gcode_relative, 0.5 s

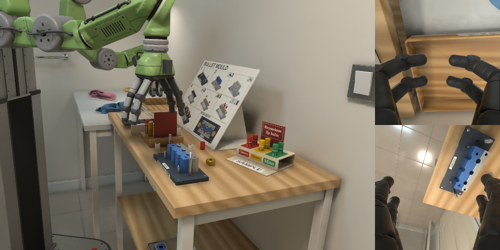R 530 -324 169, 0 0 -100, 62 78 0, 126, tips 18 -74 147, 18 74 147, -18 74 147, -18 -74 147. L 336 530 52, 0 0 -100, -43 90 0, 28, tips 18 22 130, 18 -22 130, -18 -23 130, -18 22 131. Base. Camera 698 -1058 346, -11 96 -26, 99 13 4

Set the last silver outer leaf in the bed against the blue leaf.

T1 G91 G1 X-33.5 Y109.3 Z-7.6 A0.0 B-0.2 C45.5 S126.1
T2 G91 G1 X-0.5 Y0.6 Z-0.2
